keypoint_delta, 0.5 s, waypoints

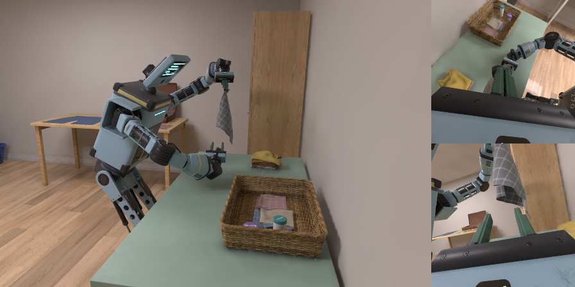R 17 450 1698, 10 -45 89, 99 1 -11, 46. L 62 147 1833, 9 64 -76, -99 0 -11, 2. Base. Camera 622, 0 25 97, 100 -1 0

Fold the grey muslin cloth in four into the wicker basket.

R500487529491496497500504502 L500500500504500500495500499 B500500500
